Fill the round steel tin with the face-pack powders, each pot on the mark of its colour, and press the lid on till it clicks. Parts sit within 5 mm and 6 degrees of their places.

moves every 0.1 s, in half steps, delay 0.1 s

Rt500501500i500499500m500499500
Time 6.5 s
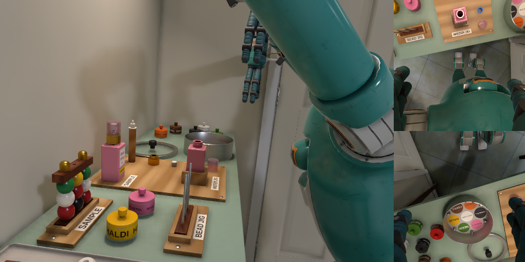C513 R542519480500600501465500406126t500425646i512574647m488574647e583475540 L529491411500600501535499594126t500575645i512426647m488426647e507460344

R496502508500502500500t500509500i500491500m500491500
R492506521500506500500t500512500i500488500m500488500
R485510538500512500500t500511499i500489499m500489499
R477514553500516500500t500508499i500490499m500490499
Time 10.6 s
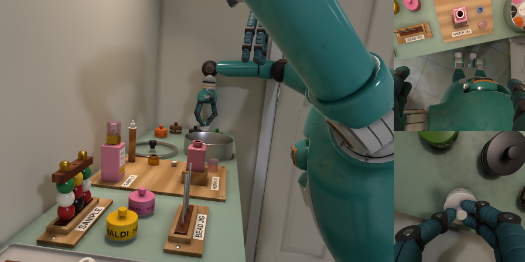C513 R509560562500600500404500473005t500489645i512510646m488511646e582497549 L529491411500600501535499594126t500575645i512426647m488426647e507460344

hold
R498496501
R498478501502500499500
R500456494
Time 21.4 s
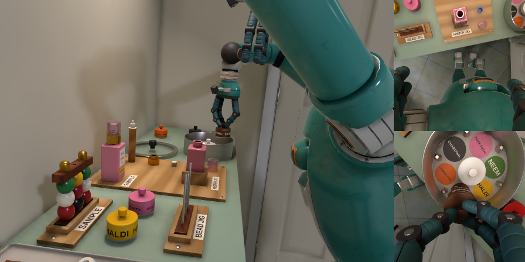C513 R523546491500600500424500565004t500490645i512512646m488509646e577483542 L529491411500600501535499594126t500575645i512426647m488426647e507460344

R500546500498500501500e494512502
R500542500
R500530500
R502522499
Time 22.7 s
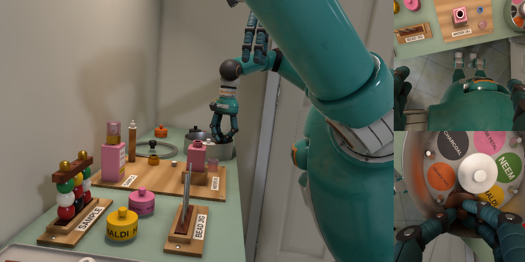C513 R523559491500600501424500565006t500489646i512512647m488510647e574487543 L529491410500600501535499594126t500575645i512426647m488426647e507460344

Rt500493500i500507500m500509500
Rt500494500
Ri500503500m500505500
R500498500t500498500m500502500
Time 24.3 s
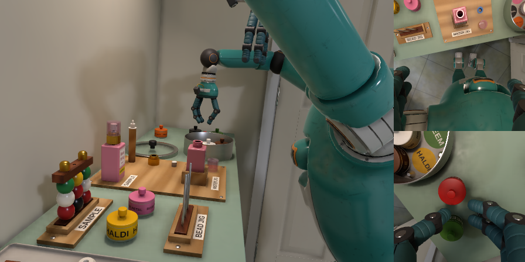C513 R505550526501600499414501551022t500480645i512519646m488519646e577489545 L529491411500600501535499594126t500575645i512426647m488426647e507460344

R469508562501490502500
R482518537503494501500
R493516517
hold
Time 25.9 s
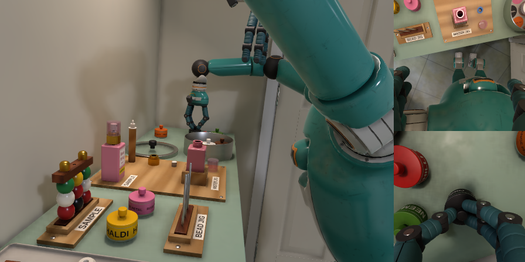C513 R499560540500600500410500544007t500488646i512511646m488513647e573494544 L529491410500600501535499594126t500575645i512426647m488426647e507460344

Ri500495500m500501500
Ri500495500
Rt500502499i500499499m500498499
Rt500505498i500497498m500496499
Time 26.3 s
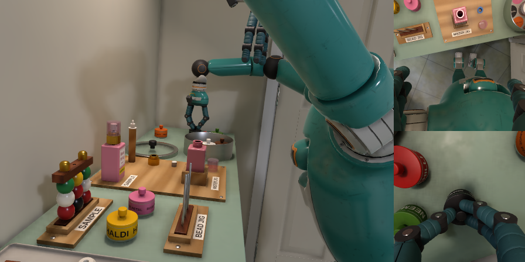C513 R499560540500600500410500544007t500487646i512508647m488514647e573494544 L529491410500600501535499594126t500575645i512426647m488426647e507460344

R503502501498500501500t500508497i500495497m500494498
R503502501t500506498i500496499m500496499
Rt500504499i500498499
hold
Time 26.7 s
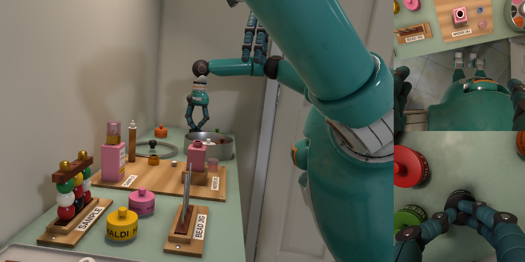C513 R499560540500600499410500544004t500489645i512506646m488513646e573494545 L529491410500600501535499594126t500575645i512426647m488426647e507460344

Rt500504498
Rt500505498i500498499m500495498
R501498502t500506498i500497499m500494498
R500480500
R501454496t500504499i500499500m500496499
R504434474500498500500m500495498
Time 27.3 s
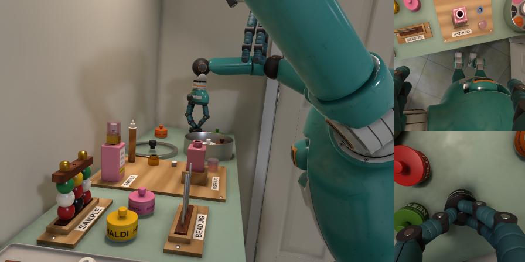C513 R499557540500600499410500544003t500490645i512506646m488513646e573494545 L529491411500600501535499594126t500575645i512426647m488426647e507460344

R507428450t500504498
R512444425502498499500i500498499m500494498
R515466407t500505497i500497499e496472489
R516484398m500493498e489476487
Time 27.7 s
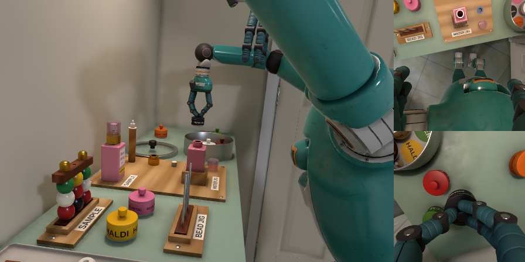C513 R501544527500600500410500543003t500489645i512506646m488513646e574489543 L529491411500600501535499594126t500575645i512426647m488426647e507460344

R515494395500498500500t500506497e485482486
R515500395t500505499i500499500m500494498
R516500397497498499500t500504499m500495498
R516498397
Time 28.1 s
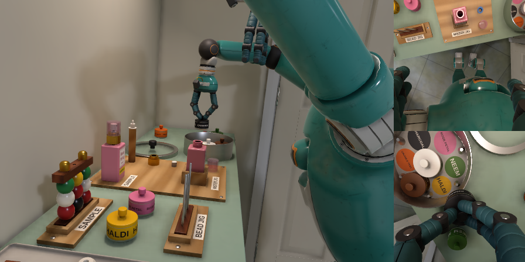C513 R504543505500600501409499542003t500489645i512506646m488513647e571485540 L529491411500600501535499594126t500575645i512426647m488426647e507460344

R516498397
R516500397500498500500e462480466
R514500403e461480462
R512500425e466486467
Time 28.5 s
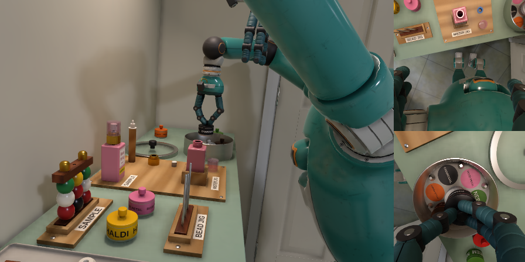C513 R508543482500600501409499541003t500489645i512506646m488513647e563481534 L529491411500600501535499594126t500575645i512426647m488426647e507460344

R509500449
R505500475
R500500494498498501500
hold
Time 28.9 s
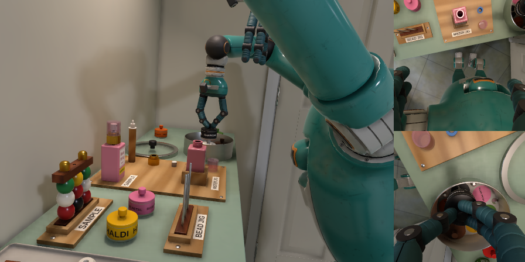C513 R509543472500600501409500541003t500489645i512506646m488513647e557479529 L529491411500600501535499594126t500575645i512426647m488426647e507460344

hold
R499516498
R499534496499500498500
R499544498
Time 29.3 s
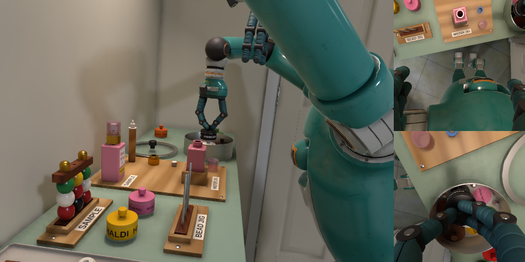C513 R509545472500600500408500540003t500489645i512506646m488513647e557480529 L529491410500600501535499594126t500575645i512426647m488426647e507460344

R500544500
R500544500
R500540500
R500532500
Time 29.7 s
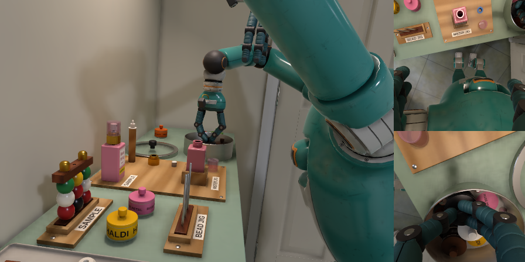C513 R509555472501600500408501540003t500489645i512506646m488513647e555484529 L529491411500600501535499594126t500575645i512426647m488426647e507460344

R500520500i500501500m500494498
R500510500
hold
hold
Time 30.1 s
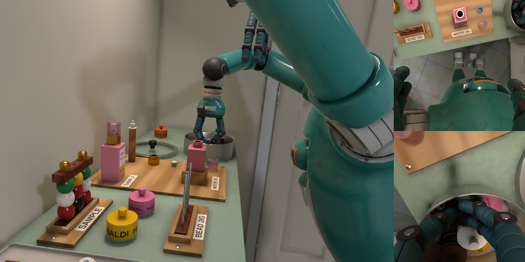C513 R509559472500600500408500540004t500489645i512507646m488513647e554487530 L529491411500600501535499594126t500575645i512426647m488426647e507460344

hold
Rt500502499i500499500m500497499
Rt500499500i500499500m500499500
Rt500498500i500502500m500502500
Rt500497500i500504500m500503500
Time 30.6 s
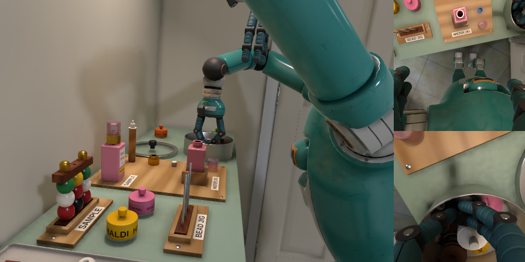C513 R509559472500600500408500540005t500488646i512506646m488513647e554487530 L529491411500600501535499594126t500575645i512426647m488426647e507460344

Rt500497500i500505500m500504500
Rt500493500i500511500m500507500
Rm500505500
Rm500502500
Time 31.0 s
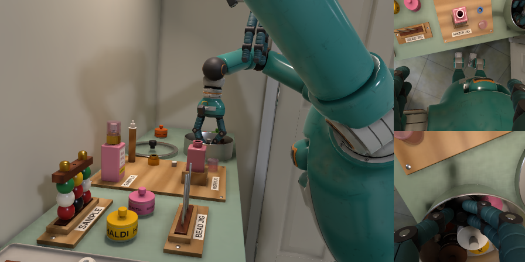C513 R509559472500600500408500540017t500483646i512514646m488519647e554487530 L529491411500600501535499594126t500575645i512426647m488426647e507460344

R500498500
R502480499m500499500e505484496
R502456499
R500430500
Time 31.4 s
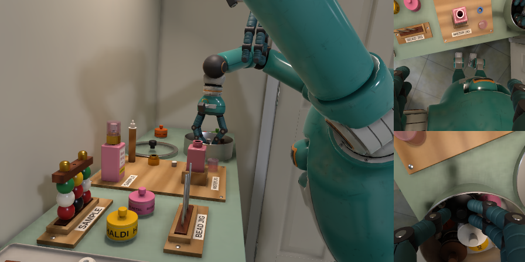C513 R509556472500600500408500540022t500480646i512519646m488520647e554485529 L528491411500600501535499594126t500575645i512426647m488426647e507460344

R500408500
R500396500503500501500
R500398500e517456486
R500416500e512462486
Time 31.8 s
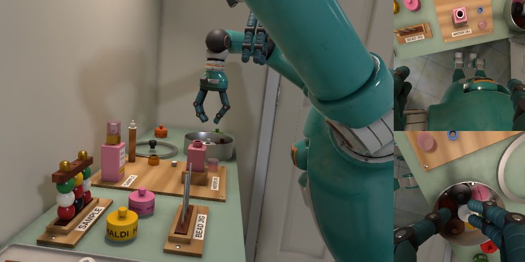C513 R509535472500600501408499540022t500480646i512519646m488519647e558478528 L529491411500600501535499594126t500575645i512426647m488426647e507460344

R500442500e507476489
R500470500
R500490500
hold
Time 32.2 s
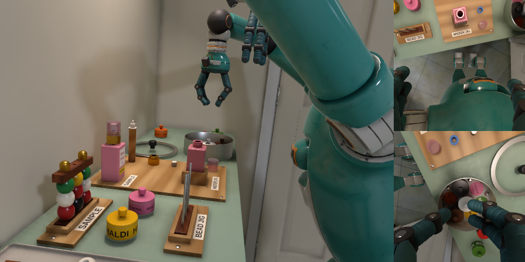C513 R509524472500600501408499540022t500480646i512519646m488519647e560472526 L529491411500600501535499594126t500575645i512426647m488426647e507460344

hold
hold
B500503502
B500510508
B500518514
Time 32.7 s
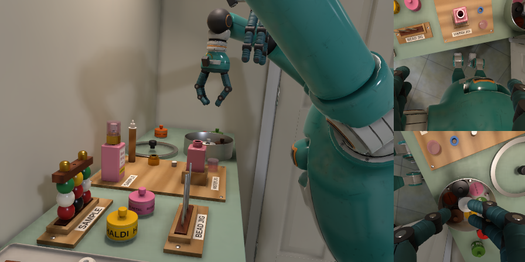C513 R508524471500600501408499540022t500480646i512519646m488519647e559472525 L528491410499600501534499594126t500575645i512426647m488426647e507460343

B500525518
B500529521
B500531522
B500529522
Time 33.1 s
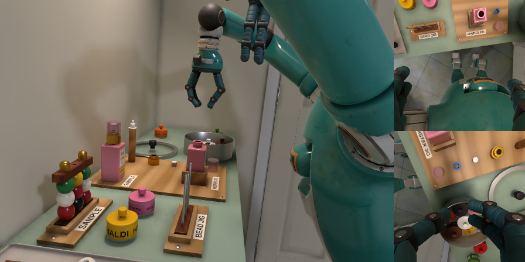C513 R501524454500600501406499534022t500480646i512519646m488519647e550472513 L525491394499600501529499596126t500575645i512426647m488426647e507460329

B500525519
B500520515
B500513510
hold
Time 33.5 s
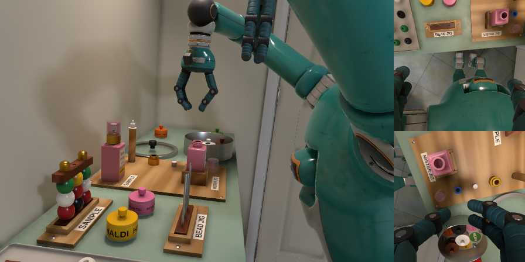C513 R495524438500600501404499529022t500480646i512519646m488519647e540472499 L522491380499600501523499597126t500575645i512426647m488426647e508460312

hold
R500500502t500499500i500501501m500501500 L505500505 B500500500
R492500477t500497500i500503501m500503500 L518500499
R484500446 L537500489
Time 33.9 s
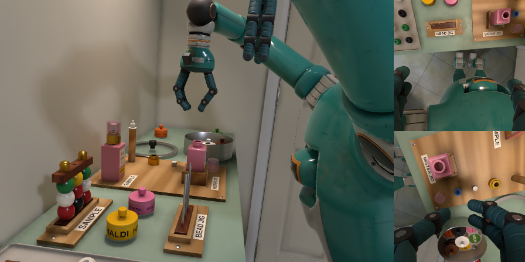C513 R495524438500600501404499529023t500479646i512519647m488520647e539472497 L523491380499600501523499597126t500575645i512426647m488426647e509460311

R475502421500498500500i500502500 L561500489
R468502406 L580498491498500498500e510486508
R467502398498498498500 L586498490e503488518
R466502396 L579500487e500490522
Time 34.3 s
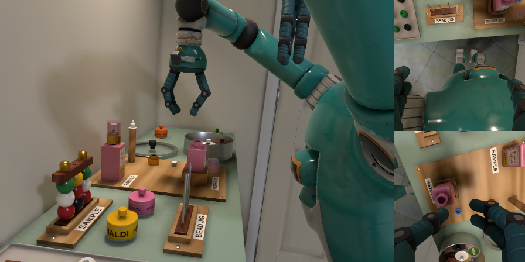C513 R489524419500600501404500528028t500477646i512522647m488522647e530472484 L537491377500600500523500597126t500575645i512426647m488426647e511457311

R466502396 L561500491e494496523
R464504395 L544500494e492500524
R464504395498498502500 L522500496e495500515
R465506397 L506500499
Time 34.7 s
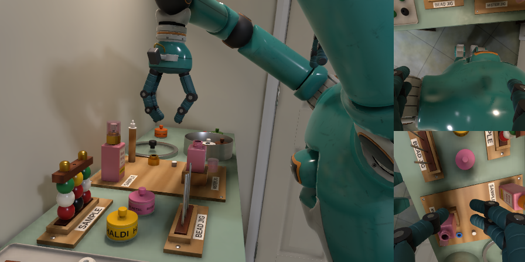C513 R481525396501600500404501527028t500477646i512522647m488522647e521473462 L550491375500600500523500597126t500575645i512426647m488426647e510456316

R467516398500498500500
R467530400500498500500
R469546408e504542391
R473564420498498502500
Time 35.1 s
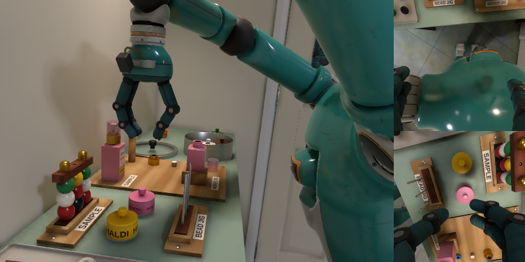C513 R474530374501600500403501526028t500477646i512522647m488522647e518479436 L550491375500600500523500597126t500575645i512426647m488426647e510456316

R479580441
R485588462
R492576481
R497556493
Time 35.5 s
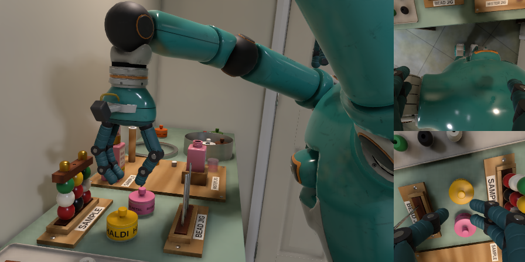C513 R470547362500600500403500525028t500477646i512522647m488522647e518491419 L550491375500600500523500597126t500575645i512426647m488426647e510456316

R500528498
R500508500
hold
hold
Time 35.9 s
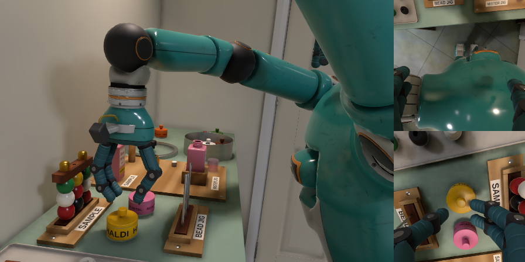C513 R470553362500600500403500525028t500477646i512522647m488522647e517495420 L550491375500600500523500597126t500575645i512426647m488426647e510456316

R497510496t500505500i500495500m500495500
R497522493m500494500
R497532493t500505500i500494500m500494500
R497532496t500505500i500494500m500494500
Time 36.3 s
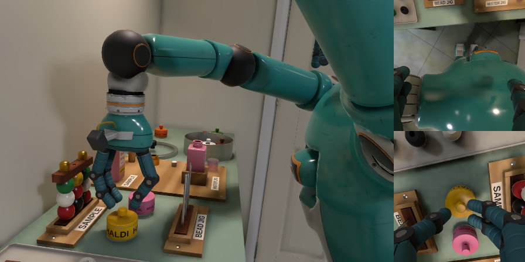C513 R469556361500600500403500525020t500481646i512518647m488518647e517497418 L550491375500600500523500597126t500575645i512426647m488426647e510456316

R500520500t500505500i500494500m500494500
R500506500t500505500i500494500m500494500
Rt500505500i500494500m500494500
Rt500505500i500494500m500494500
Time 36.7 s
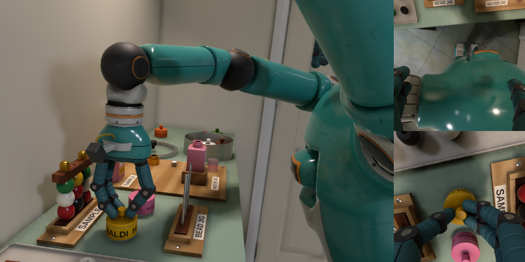C513 R469559361500600500403500525008t500487646i512511647m488512647e517500418 L550491375500600500523500597126t500575645i512426647m488426647e510456316

Rt500501499i500498499m500498499
Rt500505498i500497498m500496498
Rt500508496i500495497m500494497
hold
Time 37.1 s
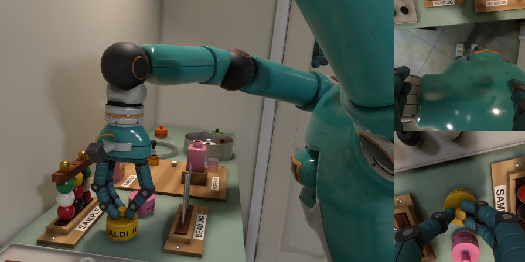C513 R469559361500600500403500525005t500487646i512509647m488510647e517500418 L550491375500600500523500597126t500575645i512426647m488426647e510456316

Rt500508497m500494498
hold
R500496500
R500476500
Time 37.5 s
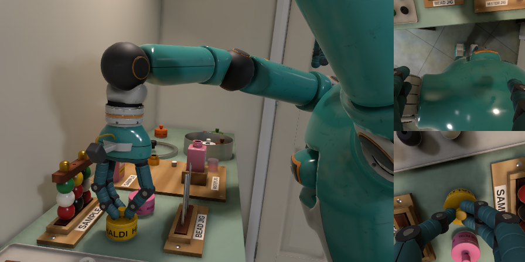C513 R469559361500600500403500525004t500488645i512509646m488510647e517500418 L550491375500600500523500597126t500575645i512426647m488426647e510456316

R500452502500498498500e510474488 Le500500498
R501426506502496500500
R504408511502494500500
R506400523500492500500
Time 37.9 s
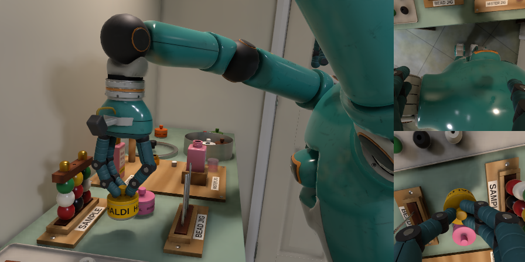C513 R469547361500600501403500523004t500489645i512509646m488510647e519494416 L550491375500600500523500597126t500575645i512426647m488426647e510456316

R509404537500492500500m500493497
R515414556500492500500e500436563
R521426569500492500500
R526442583500492500500
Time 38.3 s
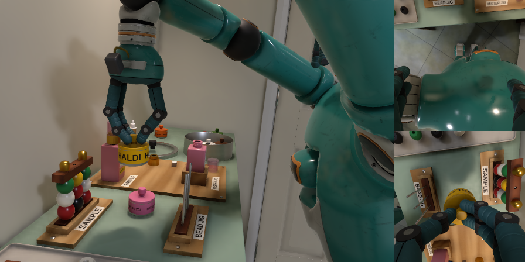C513 R472527371500600500401500517004t500489645i512509646m488510647e520482424 L550491375500600500523500597126t500575645i512426647m488426647e510456316

R529460592500492498500
R529478598500492498500e505470613
R529488600500492498500e513476612
R531494600502492500500
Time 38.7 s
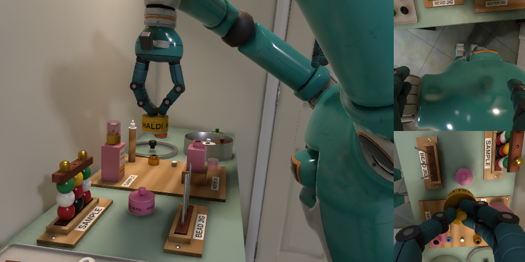C513 R478519392500600500401500511004t500489645i512509646m488510647e520473449 L550491375500600500523500597126t500575645i512426647m488426647e510456316

R531498600502492500500
R531500600500492500500
R531500600500492498500e534500595
R531500600502492498500e541500588
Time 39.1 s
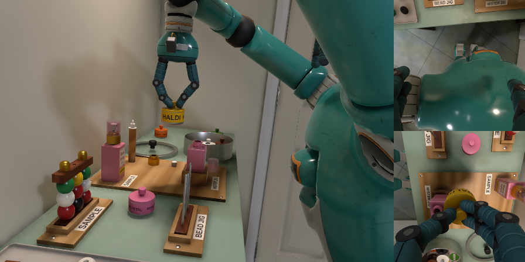C513 R485519414500600500400500505004t500489645i512509646m488510647e525471473 L550491375500600500523500597126t500575645i512426647m488426647e510456316

R529500600502492500500e544506585
R529500602502492500500e548512585
R529498600500492500500e551512578
R531498600500492498500e556512573
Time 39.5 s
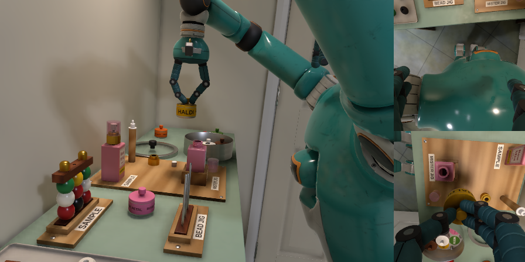C513 R492519436500600500400500498004t500489645i512509646m488510647e535472492 L550491375500600500523500597126t500575645i512426647m488426647e510456316

R531500600502492498500
R529500600502492500500
R529498598500492500500
R531500600500494500500
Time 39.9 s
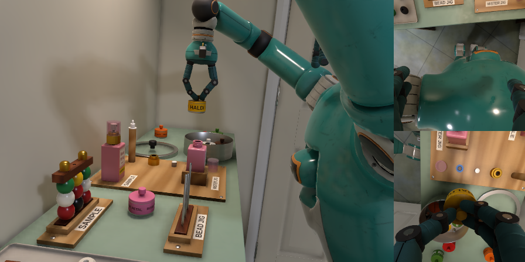C513 R499519458500600500400500492004t500489645i512509646m488510647e548476508 L550491375500600500523500597126t500575645i512426647m488426647e510456316

R531502600502494500500
R529510600502492500500e569518540
R528518596502492500500
R527532593500492500500
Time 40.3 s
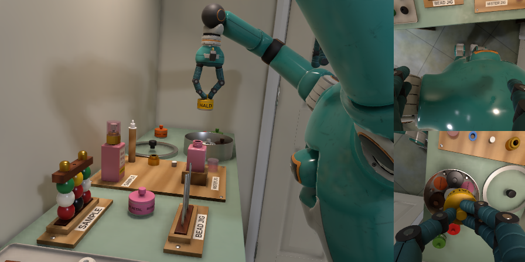C513 R505521481500600500401500487004t500489645i512509646m488510647e563481519 L550491375500600500523500597126t500575645i512426647m488426647e510456316

R526550585500492500500
R518568566502492500500
R512578544502492500500
R506570523
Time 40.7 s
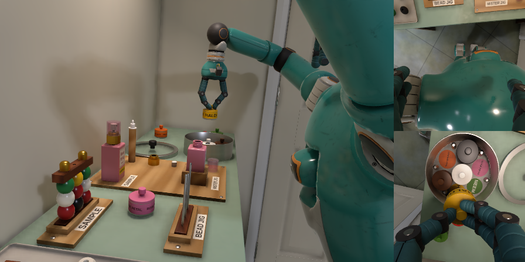C513 R511533497500600501402501481004t500489645i512509646m488510647e576487525 L550491375500600500523500597126t500575645i512426647m488426647e510456316

R503550507500498500500
R500524500500498500500
R500506500
Ri500497499m500493497
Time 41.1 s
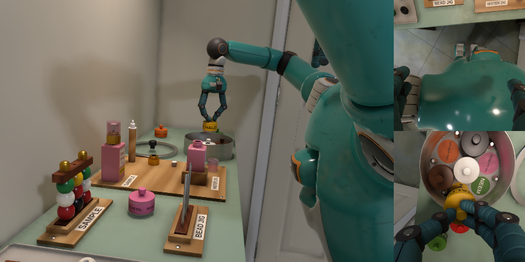C513 R511542499501600501402501478004t500489645i512509646m488510647e580490527 L550491375500600500523500597126t500575645i512426647m488426647e510456316

hold
R500502500
R502516500
R506534499t500505498i500498500m500494498
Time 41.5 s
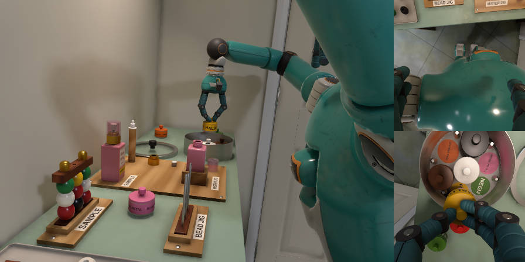C513 R511543499500600501402501478004t500489645i512509646m488510647e580490527 L550491375500600500523500597126t500575645i512426647m488426647e510456316

R504542499
R502546500
R500546500498500502500i500497499
R500544500
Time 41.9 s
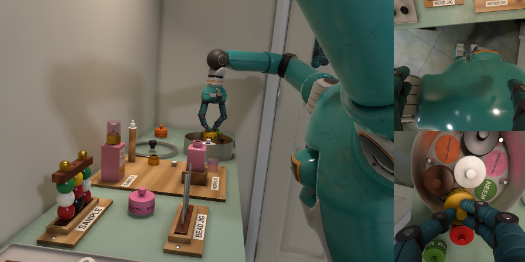C513 R512552499500600501402501478004t500488645i512509647m488510647e580492528 L550491375500600500523500597126t500575645i512426647m488426647e510456316

R500534500
R500522500
R500510500
hold
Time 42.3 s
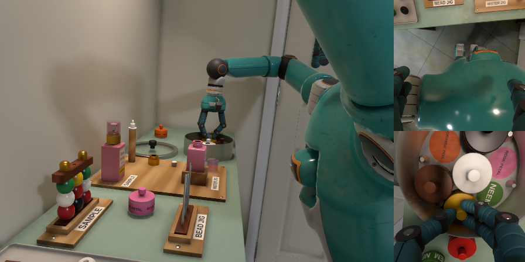C513 R512559499500600500402500478004t500488645i512509647m488510647e581494528 L550491375500600500523500597126t500575645i512426647m488426647e510456316

hold
R500502500500500498500t500503499i500499500m500497499
Rt500500501i500499500m500499500
Rt500498500i500502500m500502500
R500502500t500497500i500503500m500503500
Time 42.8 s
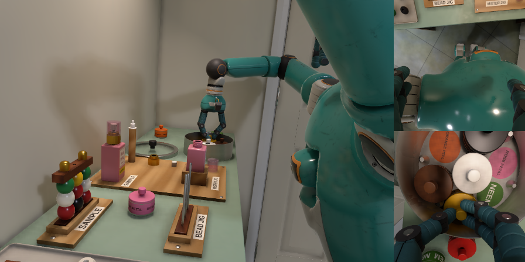C513 R512559499500600500402500478005t500488646i512509647m488510647e580494528 L550491375500600500523500597126t500575645i512426647m488426647e510456316

Rt500496500i500505500m500504500
Rt500492500i500510500m500509500
Rt500491500i500510500m500510500
Rt500492500i500509500m500509500
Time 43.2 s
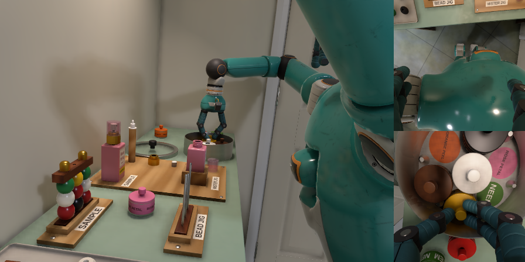C513 R512559499500600500402500478013t500484646i512514647m488514647e580494528 L550491375500600500523500597126t500575645i512426647m488426647e510456316

R500500500t500494500
R500484502t500501500i500504500
R501460506t500503500m500502500
R508454533500490500500i500498500m500498500
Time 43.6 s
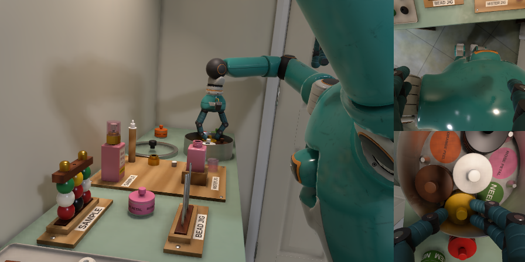C513 R512558499500600500402500478029t500476646i512522647m488522647e580494528 L550491375500600500523500597126t500575645i512426647m488426647e510456316

R517466572500474500500i500496500m500497500
R524482595500466500500m500497500
R525492601500464502500m500498500
R523498602500462502500
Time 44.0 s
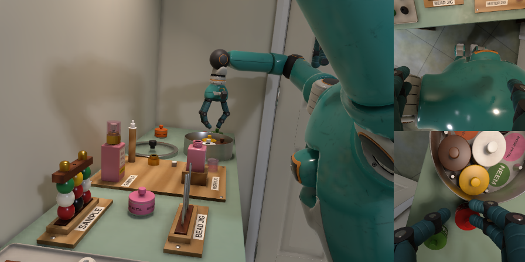C513 R515550512500600500407500463024t500479646i512520647m488520647e588493528 L550491375500600500523500597126t500575645i512426647m488426647e510456316

R523502600502462500500
R519510580502470500500
R514518554502478500500
R507514529502488500500
